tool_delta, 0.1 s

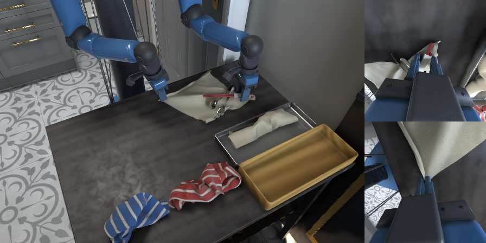R -82 767 787, 18 98 9, 46 0 -89, 3. L 229 767 796, 0 100 1, 31 0 -95, 28. Base. Camera 790, 0 76 65, 100 1 0

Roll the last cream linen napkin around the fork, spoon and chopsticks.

R500500500500500500501 L501501500500501499505 B500500500
